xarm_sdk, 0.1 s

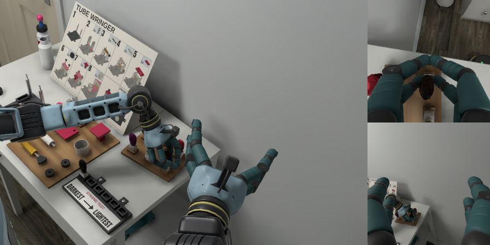R 472 -168 491, 78 62 -7, 61 -78 -13, 112, tips 19 -66 131, 19 66 131, -19 66 131, -19 -66 131. L 588 148 59, 21 -51 -84, -93 -37 0, 0, tips 19 7 130, 19 -5 131, -19 -14 131, -19 14 131. Base. Camera 123 -477 980, 45 56 -69, 83 -56 8
right.set_servo_cartesian([471.6, -168.2, 491.2, -118.3, -81.2, -23.4])
right.set_gripper_position(850)
right.move_thumb(18.6, -65.8, 131.2)
right.move_index(18.6, 65.7, 131.2)
right.move_middle(-18.6, 65.7, 131.2)
right.move_ring(-18.6, -65.7, 131.2)
left.set_servo_cartesian([587.9, 147.7, 59.1, -179.7, -33.3, -68.2])
left.set_gripper_position(0)
left.move_thumb(18.6, 7.3, 130.4)
left.move_index(18.6, -5.4, 130.5)
left.move_middle(-18.6, -14.4, 131.3)
left.move_ring(-18.6, 14.0, 130.9)
base.move(0.0, 0.0, 0.0)

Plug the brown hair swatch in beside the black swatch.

right.set_servo_cartesian([471.3, -168.2, 491.3, -118.3, -81.3, -23.4])
left.set_servo_cartesian([572.1, 152.6, 87.2, -179.7, -33.2, -68.5])
left.move_thumb(18.6, 4.1, 129.2)
left.move_index(18.6, -0.6, 128.4)
left.move_middle(-18.6, -9.0, 128.8)
left.move_ring(-18.6, 8.0, 129.0)
base.move(-0.1, -0.1, 0.0)
